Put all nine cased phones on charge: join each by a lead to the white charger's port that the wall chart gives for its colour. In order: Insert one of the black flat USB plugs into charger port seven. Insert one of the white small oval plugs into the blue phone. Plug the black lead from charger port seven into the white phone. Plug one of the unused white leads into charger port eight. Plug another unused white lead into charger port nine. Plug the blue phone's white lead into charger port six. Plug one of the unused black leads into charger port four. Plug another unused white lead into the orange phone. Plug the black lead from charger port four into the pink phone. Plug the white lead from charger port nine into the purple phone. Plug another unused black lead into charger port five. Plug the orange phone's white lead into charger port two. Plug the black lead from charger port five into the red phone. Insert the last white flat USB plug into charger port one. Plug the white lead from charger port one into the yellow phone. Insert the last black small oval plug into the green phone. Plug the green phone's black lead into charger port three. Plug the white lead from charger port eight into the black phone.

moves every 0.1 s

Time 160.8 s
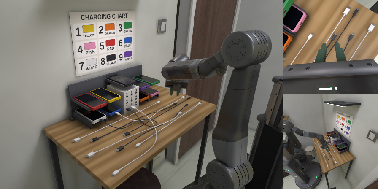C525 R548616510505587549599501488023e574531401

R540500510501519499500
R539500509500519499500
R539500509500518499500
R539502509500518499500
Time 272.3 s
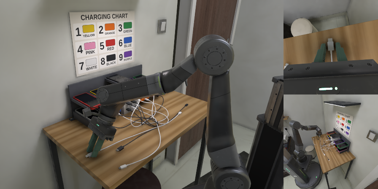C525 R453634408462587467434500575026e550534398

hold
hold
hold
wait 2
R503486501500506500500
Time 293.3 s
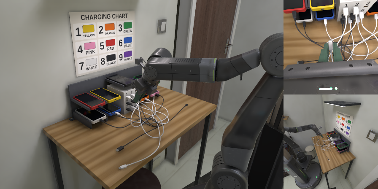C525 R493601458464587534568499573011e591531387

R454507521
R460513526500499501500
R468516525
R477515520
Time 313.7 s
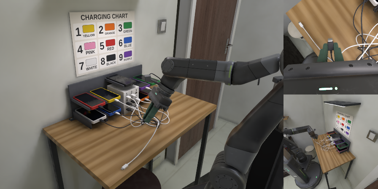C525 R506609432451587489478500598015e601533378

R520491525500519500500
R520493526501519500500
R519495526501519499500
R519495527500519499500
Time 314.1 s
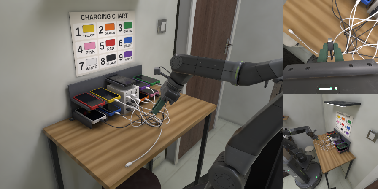C525 R515606443450587504507500600015e603535372

R517496529500519500500
R516497530501519500500
R514497531501519499500
R511497531500519500500
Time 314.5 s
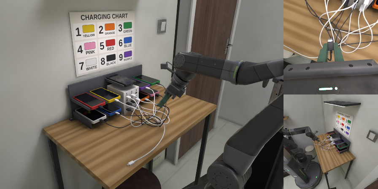C525 R521605455453587516532500595015e600534371

R505497532500519500500
R501497533501519500500
R494498533501519500500
R487499533500517500500
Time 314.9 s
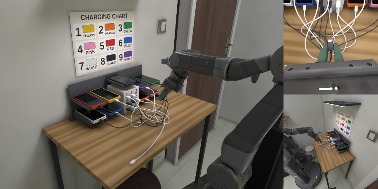C525 R523603471460587530561500580015e594532376

R476500535500510500500
R467502538
R463508538501501500500
R464513536501500500500
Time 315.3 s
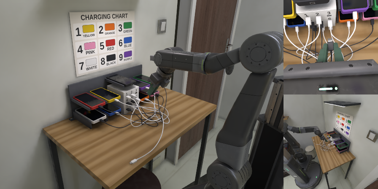C525 R512604485463587533568500574015e579530392

R470515529
R477515521
R488509510
hold
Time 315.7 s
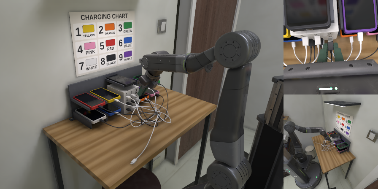C525 R499611497464587533567500574015e569531403

R501499499
hold
hold
hold
hold
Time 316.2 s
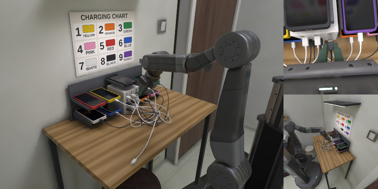C525 R499611497463587534567500574015e569531403

R498499501
R495499503
R494500504
R495500504
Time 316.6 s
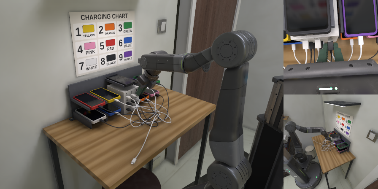C525 R497611499463587534567500574015e567532405

R495499504
R493500506
R491500508
R490500509
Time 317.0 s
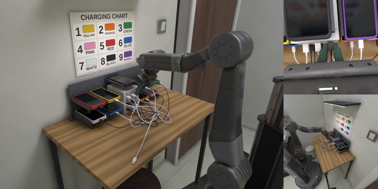C525 R496611500464588533567500574015e565532407

R492500506
R493500506
R497500502
R501500498
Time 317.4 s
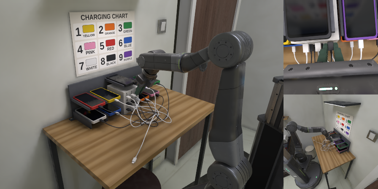C525 R496611500464587533567500574015e565532407

R502499498
R501499498
R501499498
hold
R501499498500500500510
R501499498500500500508
hold
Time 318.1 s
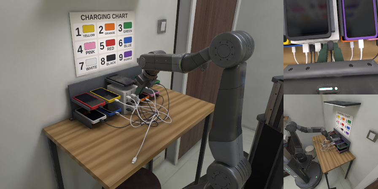C525 R496611500463586534568500574015e566532406

hold
hold
hold
R501498498500499500500
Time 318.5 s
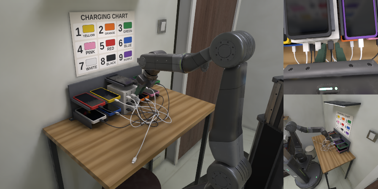C525 R496611499463587534568500574023e566532406

R505487488500495500500
R508477477500490500500
R506477471500486500500
R502485470500483500500
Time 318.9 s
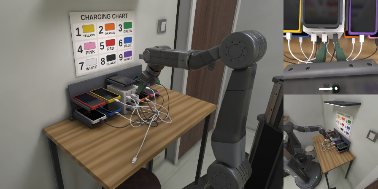C525 R499604493460587530559500580023e572531399

R500491468500481500500
R499494467500480500500
R497496467500481500500
R496498467499481500500
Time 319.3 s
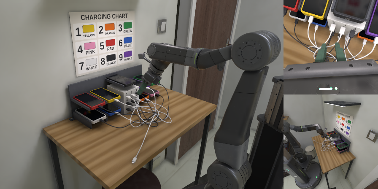C525 R498601478452586516531499595023e578530393

R496500467499481499500
R496501467500481500500
R496501467500481500500
R497502467500480500500
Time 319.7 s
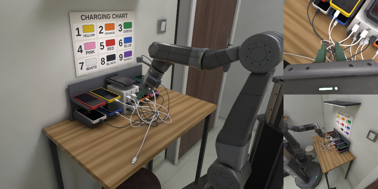C525 R497601464450587502503499600023e581530390

R498503467499480500500
R498504467499481500500
R498505467500481500500
R498506468500481500500
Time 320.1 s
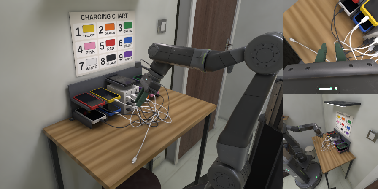C525 R496603451451587489477500597023e584530388

R499506468499481500500
R499507468499481500500
R500508468500481500500
R500508468500481500500
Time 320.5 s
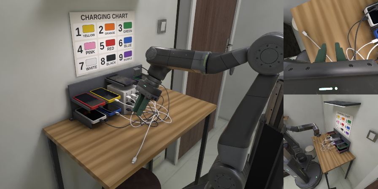C525 R495606435458587474447500585023e585530388

R500509469500481500500
R501510469500481500500
R501510469499481499500
R501511470499481500500
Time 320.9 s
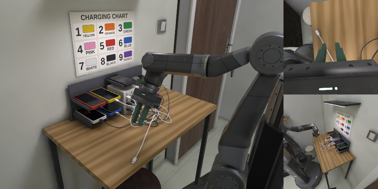C525 R496610422467587463425500566023e585530389

R501512471500481500500
R501513471500481500500
R500514472500481500500
R500517473500482500500
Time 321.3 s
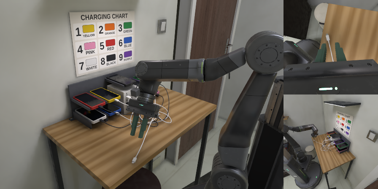C525 R496616409479587455409500542023e582530391

R500519476500485500500
R499519481499490500500
R499513489
R500504497500499500500
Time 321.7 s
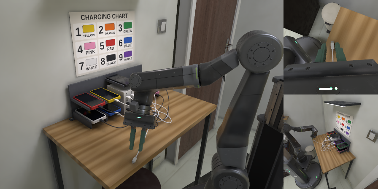C525 R496624401487587452404500527023e578530393

hold
hold
R498516500500502500500
R496530500500504500500
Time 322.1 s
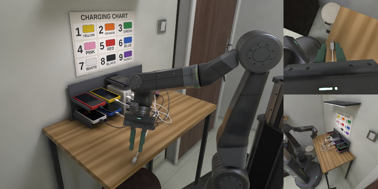C525 R495626402486587452404500528023e577530393

R497526500500503500500
R500514500
R501506500
hold
